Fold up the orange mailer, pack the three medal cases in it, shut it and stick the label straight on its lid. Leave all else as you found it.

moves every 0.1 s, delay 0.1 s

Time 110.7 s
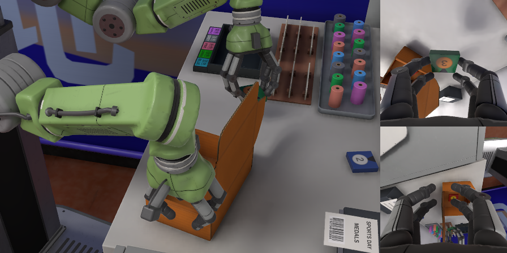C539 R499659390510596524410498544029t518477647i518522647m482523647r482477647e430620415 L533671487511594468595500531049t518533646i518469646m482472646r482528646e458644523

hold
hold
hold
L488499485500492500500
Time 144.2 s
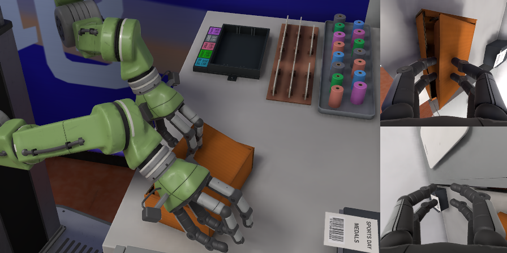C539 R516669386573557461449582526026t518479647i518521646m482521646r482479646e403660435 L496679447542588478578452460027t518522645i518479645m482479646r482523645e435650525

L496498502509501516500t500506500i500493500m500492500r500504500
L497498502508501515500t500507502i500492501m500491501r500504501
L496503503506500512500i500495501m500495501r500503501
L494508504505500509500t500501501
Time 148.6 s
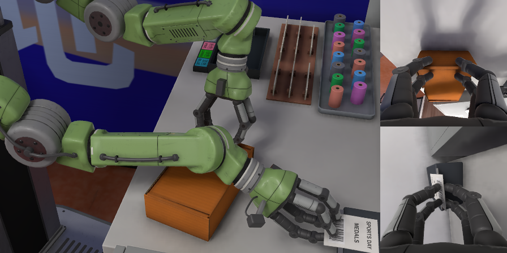C539 R559683401584542466461591516004t518488646i518507646m482506647r482489647e431656434 L516684465490596473589497455044t518530647i518470647m482470647r482532646e456640516

R486491504t500507497i500492496m500490495r500512495 Lr500503501
R485489504t500512495i500486492m500483491r500519492 Lr500503501
R485489504t500511495i500485492m500481490r500520491
R487488503t500509496i500487493m500485492r500516493 Lm500500501
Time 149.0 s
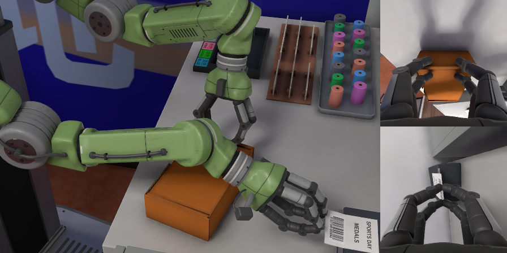C539 R554680403584542466461591516000t518492645i518503644m482502645r482494645e426658434 L516684465491596473589496455044t518530647i518470647m482470646r482531646e456640517

R488489503t500497502i500504503m500503502r500498502 L498506501501500500500r500502501
R492493502t500501502i500501502m500501501r500502501 Lm500500501
R497497501
Rt500505500 Lm500500501r500501501
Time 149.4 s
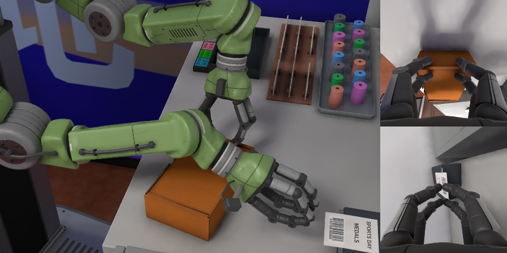C539 R549676404584542466461591516000t518491647i518505646m482505647r482492647e421659435 L516684465490596473589496455044t518530647i518470647m482470646r482532646e456641517

Rt500504498i500495498m500494497r500507497
Rt500509495i500487494m500486493r500514493 L500500500500500500500
Rt500513493i500480490m500479489r500521489 Lr500500502
Rt500514493i500479489m500479489r500522489 Lr500500501
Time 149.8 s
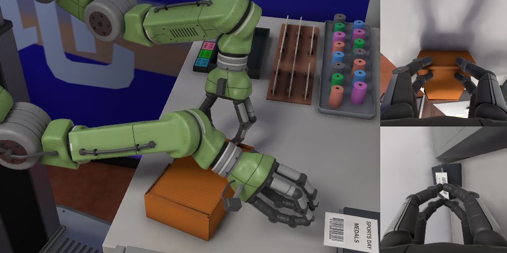C539 R550676404584542466461591516000t518493646i518505646m482505646r482494647e421659435 L516684465490596472589496455044t518530647i518470647m482470647r482532647e456640517

Rt500513493i500481489m500480489r500521489
Rt500512493m500481489r500520489 Lm500501500
Rt500510494i500484491m500483490r500517490 Lm500502500
R496496501t500503498i500494497m500493496r500507496
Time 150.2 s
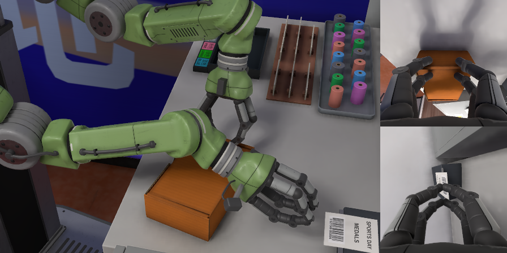C539 R550676404584542466461591516000t518493646i518504646m482504646r482494647e421659435 L516684465490596472589496455044t518530647i518470647m482470647r482531647e456640517

R492493502500499500500t500501499i500498499m500497498r500503498 Lr500499500
R492493501t500501499
Ri500498499m500497498
hold
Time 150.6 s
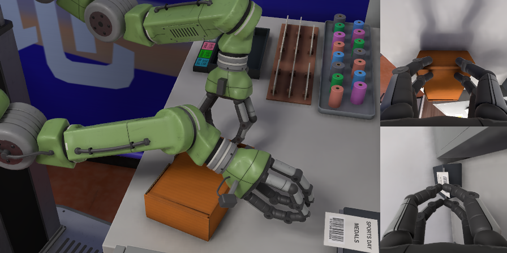C539 R547674404584542467461591516000t518491646i518504646m482506646r482493646e419659435 L516684465490596472589496455044t518530647i518470647m482470647r482531647e456640517

Lr500499499
R499500501 Lr500498499
R500502500t500500499i500500499m500499499r500501499
R501505500t500493500i500509500m500508500r500492500
R502507499t500488501i500516501m500515501r500485501 Lm500501499r500501500
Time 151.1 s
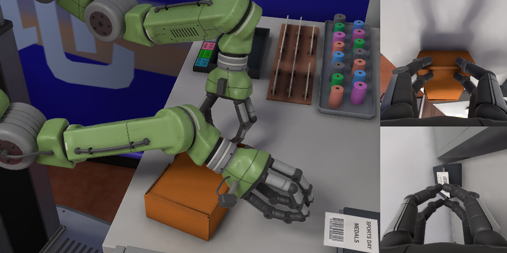C539 R548674404584542467461591516000t518491646i518505646m482506646r482493646e419659435 L516684465490596473589496455044t518530647i518470647m482470647r482530647e456640517

R502507500t500488501i500516501m500515501r500485501
R501507500t500494501i500510501r500491501
R501507500i500504500m500504500r500497500 Lm500499500
R503507499m500501500 Lm500499500
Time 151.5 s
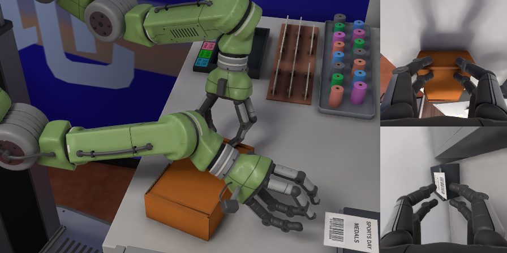C539 R549678404584542467461591516026t518479647i518520647m482521647r482479647e420660435 L516684465490596473589496455044t518530647i518470647m482471646r482529646e456640517

R505507498m500499500
R506507498t500501500i500499500r500501500
R507507498 Lm500499501
R509506498 Lr500501501
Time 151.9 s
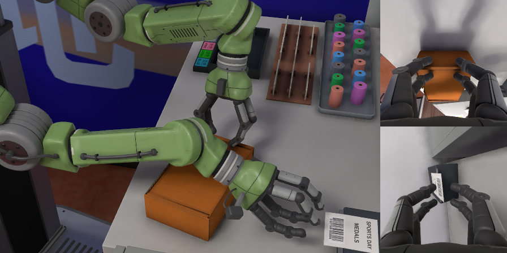C539 R551681403584542467461591516026t518479647i518521647m482521646r482478647e422659435 L516684465490596473589496455044t518530647i518470647m482471646r482530646e456641517

R513503497m500499500r500501500
R515502496 Lm500498501
R515501496t500502500i500499500r500502500
R511501497t500505500i500495500m500495500r500505500
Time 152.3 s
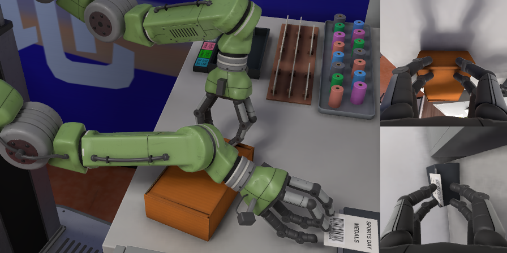C539 R557683402584542466461591516025t518480647i518520647m482520646r482480647e427658434 L516684465490596473589496455044t518530647i518470647m482471647r482530647e456640517

R505499498t500505500r500505500
R501499499t500505500i500495500m500495500r500505500 Lm500498500
R499500500t500505500i500495500m500495500r500506500
Rt500505500i500495500m500495500r500505500
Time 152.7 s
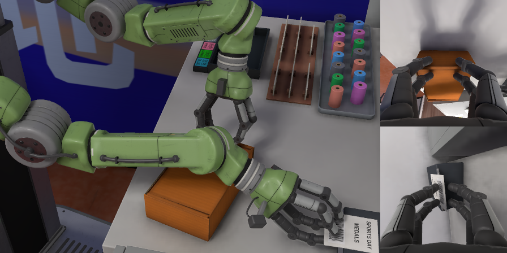C539 R560683401584542466461591516015t518485647i518516647m482516646r482484647e431656433 L516684465490596473589496455044t518530647i518470647m482471647r482530647e456640517

Rt500505500i500495500m500495500r500506500 Lm500498500
Rt500505500i500495500m500495500r500506500
Rt500500499i500495500m500495500r500506500 Lr500502500
Rt500499499i500495500m500495500r500500499
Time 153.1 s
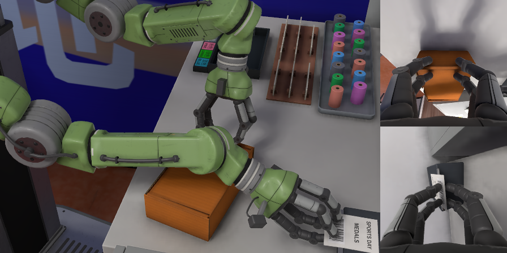C539 R560683401584542466461591516004t518490647i518510647m482510647r482490647e431656433 L516684465490596473589496455044t518530647i518470647m482469647r482530647e455640517

Rt500503499i500498499m500498499r500505498
Rt500509497i500491495m500492495r500513494 Lm500499501
Rt500510497i500491495m500491495r500515494
Ri500489495m500489495r500514494
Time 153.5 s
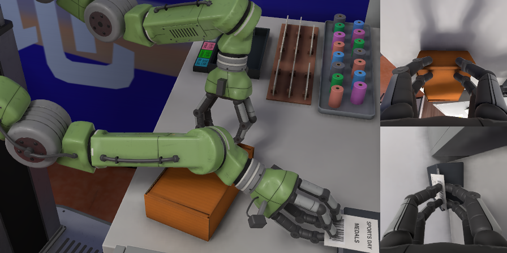C539 R560683401584542466461591516000t518492646i518506646m482507646r482491647e431656433 L516684465490596473589496455044t518530647i518470647m482469646r482530647e456640517

Rt500509496m500488494r500514493
Rt500510496i500488494m500487494r500515493 Lr500500499
Rt500511495i500487493m500486493r500517492 Lm500500501r500499500
Rt500512494i500485492m500485492r500518491
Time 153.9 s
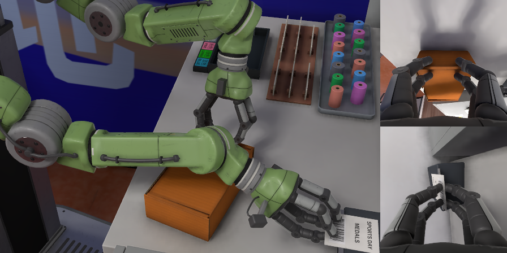C539 R560683401584542466461591516000t518493646i518505646m482506646r482493647e431656433 L516684465490596473589496455044t518530647i518470647m482469647r482531647e456640517

hold
Rt500513493i500483491m500483491r500520490 Lm500500499
R498500501t500514493i500482491m500482491r500521489 Lm500500499
R498496501t500515493i500481490m500481490r500522488
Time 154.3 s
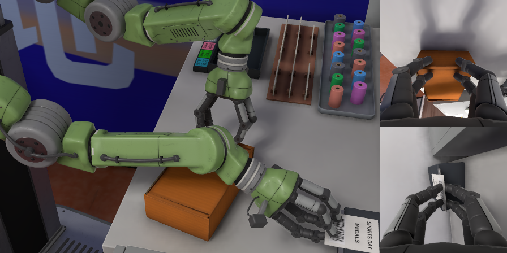C539 R560683401584542466461591516000t518493646i518505645m482506645r482493647e431656433 L516684465490596473589496455044t518530647i518470647m482470647r482530647e456640517

R498494500t500516492i500481489m500480489r500523487
R499492500t500517491i500480488m500479488r500524486 Lm500501501
R499490500
R500488500500500500500t500518490i500478487m500477487r500526485
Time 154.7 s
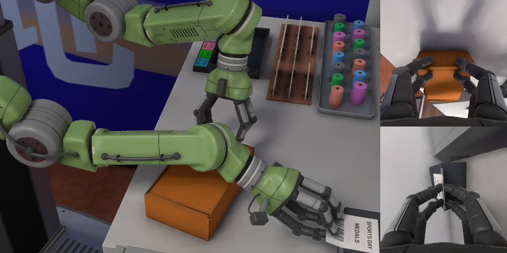C539 R561681401584542466461591516000t518493646i518504645m482505645r482494646e431656433 L516684464490596473589496455044t518530647i518470647m482469646r482529646e455640517

R500487500t500519490i500477487m500477487r500527484
R501486500t500520489i500476486m500476486r500528483
R498486500t500520488i500475485m500475485r500529482
R494485501t500521488i500474484m500474484r500530481
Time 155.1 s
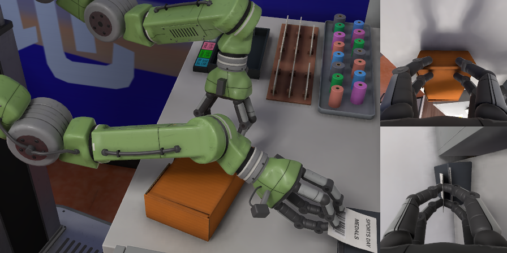C539 R561676401584542466461591516000t518494646i518504645m482505645r482494646e432655433 L516684465490596473589496455044t518530647i518470647m482470647r482530647e456640517

R487487503t500522487i500473483m500473483r500531480
R481488505t500522486i500472482m500472482r500532479
R483494504t500523486i500471481m500471482r500533478
Rt500524485i500470480m500470481r500534477
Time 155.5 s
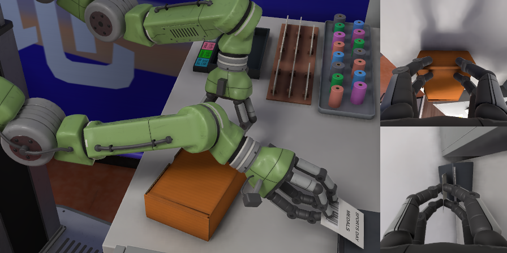C539 R556671402584542466461591516000t518494646i518504645m482505645r482494646e427656434 L516684465490596473589496455044t518530647i518470647m482470647r482530647e456640517

Rt500525484i500469479m500469479r500535475
R500500500i500468478m500468478
R499499500t500526483i500467477r500536474 Lm500500499
R487496509499501500500t500527482i500466476m500467477r500537472
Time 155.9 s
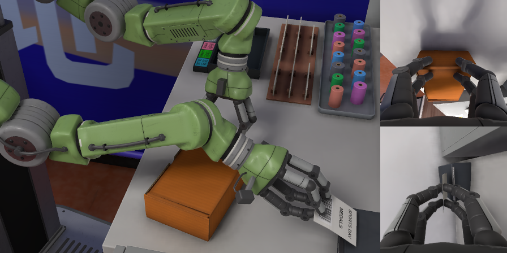C539 R554670403584542466461591516000t518494646i518504645m482504644r482494646e426656434 L516684465490596473589496455044t518530647i518470647m482470647r482530647e456640517

R472492521499503500500t500527481i500466475m500466476r500538471
R462493529499504500500t500528481i500465474m500465475r500539470
R459495530499505499500t500528480i500464473m500464474r500540469 Lm500500501
R460499530498505499500
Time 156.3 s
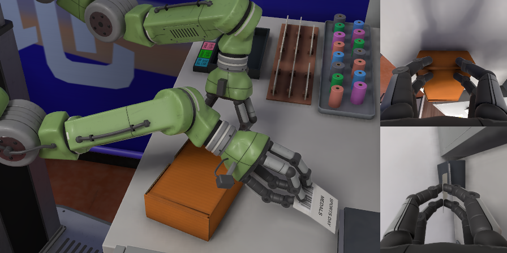C539 R544668410583542463461591516000t518495645i518504645m482504644r482495646e417659438 L516684465490596473589496455044t518530647i518470647m482470646r482530646e456640517

R461502530498504500500
R461503529499504500500
R460503530499505500500
R460504530499505500500
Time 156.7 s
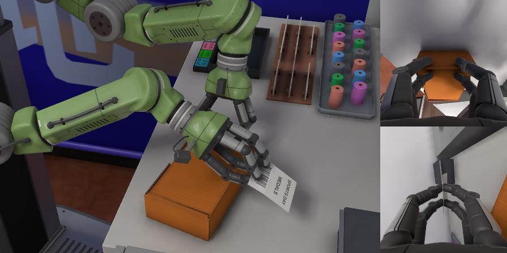C539 R527668422581541457463591517000t518495645i518504645m482504644r482495646e403662440 L516684465490596473589496455044t518530647i518470647m482470647r482530647e456640517

R460505530499504500500
R460505530498504500500
R461505529498505500500
R466513526499505500500 Lm500499500
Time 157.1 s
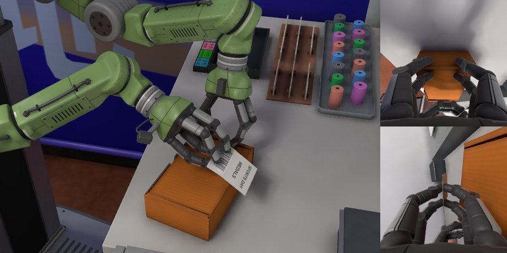C539 R510670435578540451464592517000t518495645i518504645m482504644r482495646e392663439 L516684465490596473589496455044t518530647i518470647m482470647r482530647e456640517

R472525521499505500500
R483523513501503504500
R494512505505501510500
R500503500507500515500 Lr500501500
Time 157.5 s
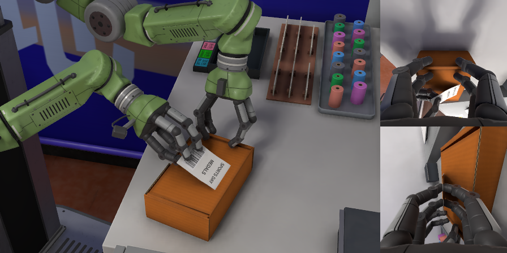C539 R499678444574541446463591519000t518495645i518504645m482504644r482495646e388663437 L516684465490596473589496455044t518530647i518470647m482470646r482530647e456640517

R501501499507500516500
R502501499508500516500
R503501499508501515500t500529479r500540468
R502501498508501515500
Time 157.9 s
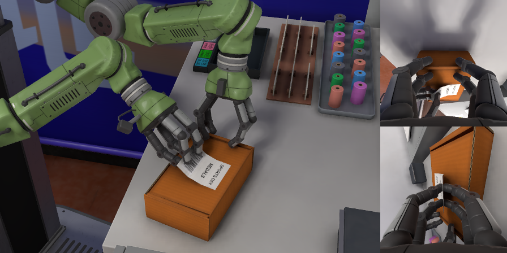C539 R499680444562562452444578528000t518495645i518504645m482504644r482495646e394661440 L516684465490596473589496455044t518530647i518470647m482470646r482530646e456640517

R502501498508500515500t500526482i500467477m500467478r500537472
R503500498507500513500t500513493i500483491m500484492r500519490
R503497499505500510500t500499500i500499500m500499500r500500501 Lr500501501
R503497498505500511500t500499500i500501500m500501500r500499500
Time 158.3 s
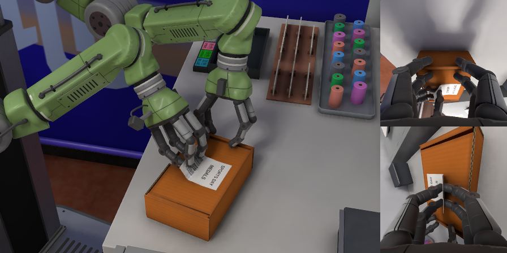C539 R500681443547578460430561536000t519494645i518504645m482505645r482495646e403658443 L516684465490596473589496455044t518530647i518470647m482470646r482530646e456640517

R504497498507500514500t500499500i500501500m500501500r500499500
R505498497508500515500t500499500i500502500m500502500r500499499
R504498497508500515500t500497499i500503500m500504500r500497499
R504498497507500515500t500494499i500508500m500508500r500493499
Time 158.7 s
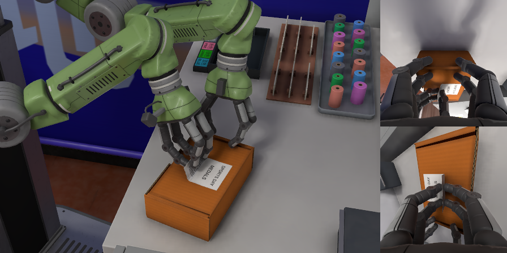C539 R502680443531589468420543541000t519491646i518507645m482507645r482492647e413653445 L516684465490596473589496455044t518530647i518470647m482470646r482530647e456641517

R504498497507500515500t500495501i500507501m500509501 Lm500501500r500501500
R502500498508500514500m500509501
R500502499507500513500m500507502r500498501
R499504500506500513500t500499500
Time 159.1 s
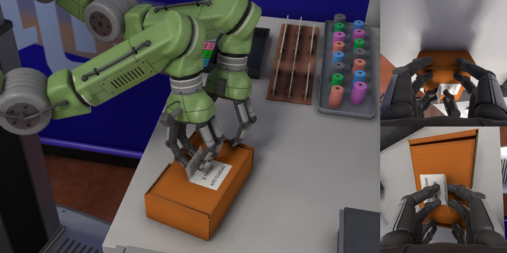C539 R503680442511597478413519545012t519486646i518514646m482514645r482486646e424645444 L516684465490596473589496455044t518530647i518470647m482470646r482530647e456641517

R499505500506500512500
R500506500506500512500i500499500m500502501
R500506499506500512500m500498500
R499507500505500509500m500496500
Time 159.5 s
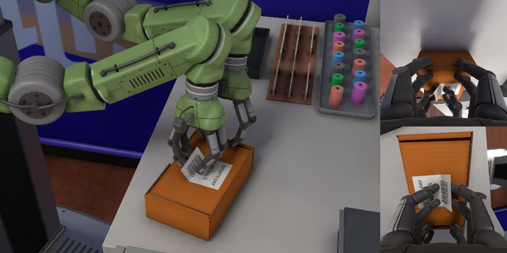C539 R503682442493599487411499546015t519485646i518516647m482519647r482485646e433638443 L516684465490596473589496455044t518530647i518470647m482470646r482530647e456641517

Rt500498500i500501500m500499500r500497501 Lm500500501
R496507501t500492500i500507500m500506500r500490501
R495506502t500487500i500514499m500512499r500482501
R494505502t500485500i500521499m500515500r500474502
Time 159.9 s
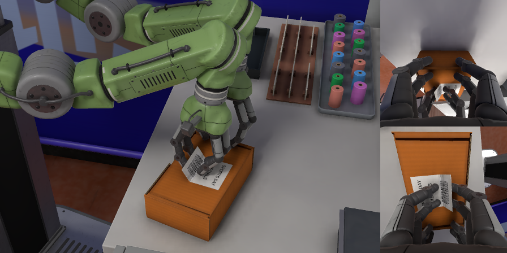C539 R503682442486599492411491546019t518482646i518517647m482518647r482485644e437635442 L516684465490596473589496455044t518530647i518470647m482470647r482530647e456640517

R495505502i500512500r500473503
R496504502t500494500i500505500r500472503 Lr500499500
R496504501i500499500r500473503 Lm500499500
R497505500r500474503
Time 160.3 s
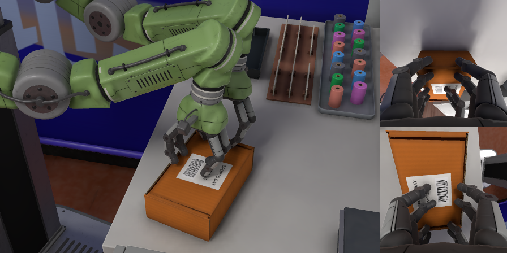C539 R501682443486599492411491545051t518467646i518534646m482532647r482474643e435635442 L516684465490596473589496455044t518530647i518470647m482472647r482530647e456640517

R497505500r500475503 Lm500498500
R496505500
R496505500r500476503
R496506500r500477503 Lm500498500
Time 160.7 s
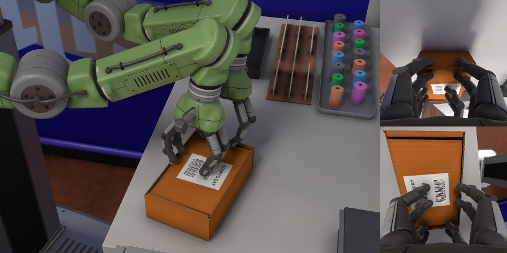C539 R500682444486599492411491545051t518467646i518533646m482533647r482468644e434635442 L516684465490596473589496455044t518530647i518470647m482471647r482530647e456640517

R496506500r500478503
R496506500r500479503 Lm500498500
R496506500r500480503
R496498500r500482503
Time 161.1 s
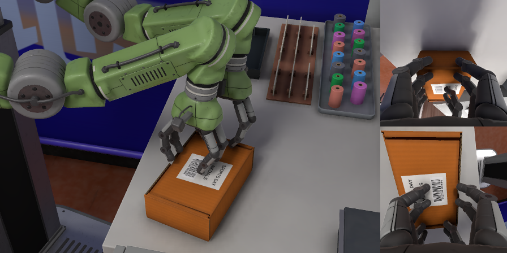C539 R499681444487599492411491545051t518467646i518533646m482533647r482464646e433635443 L516684465490596473589496455044t518530647i518470647m482470646r482530647e456641517

R496487500
R497485500r500491501
Rr500511499e499469500 Lr500501500
Rr500518498e499476500
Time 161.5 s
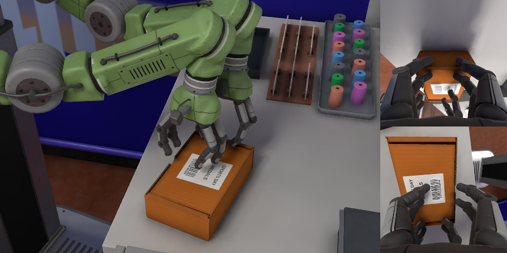C539 R498677444485599492411490545051t518467646i518533646m482533647r482447649e432631443 L516684464490596473589496455044t518530647i518470647m482468646r482529646e456640517

Rr500516498 Lr500502500
R499499500 Lm500501501
R504501496501500497500r500504499
R512505492503500491500e497517495 Le501499500
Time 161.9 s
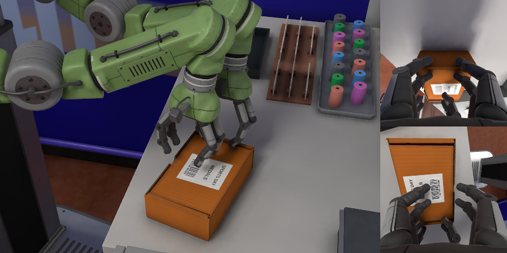C539 R498677445485598492411490545051t518467646i518533646m482533647r482465647e432631443 L516684465490596473589496455044t518530647i518470647m482469646r482530646e456640517

R516507488504500487500r500501500 Lm500501500
R516507487504501486500
R511511491503501489500e491515495 Lm500501500
R504519497501500495500e493511498 Le500498500
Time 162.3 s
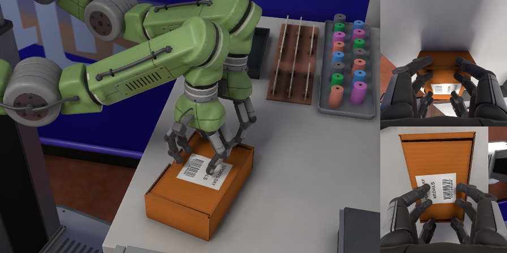C539 R504679440500600497411502545051t518466646i518533646m482533647r482467647e431639440 L516684465490596473589496455044t518530647i518470647m482469647r482530646e456640517

R500516500t500501500e497506500 Le500503500
L499500500r500499500
R499495500499500499500i500500501 L501486501501500497500
R498476499497500497500m500501501 L502467504503499493500
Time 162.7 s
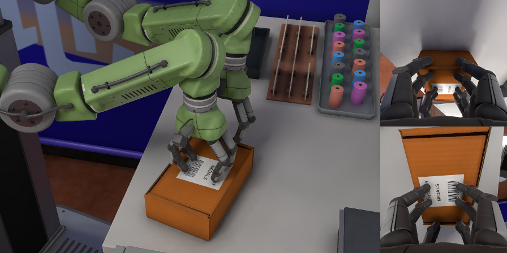C539 R506682440505600498411505545049t518467646i518532645m482532646r482466647e429641440 L516684465490596473589496455044t518530647i518470647m482471647r482530646e456640517

R493461495497500494500 L502462514505498489500
R484457489497500494500 L503469527507498485500
R475466481497500495500 L505480535509498483500
R470477474497500495500 L508487538509498483500
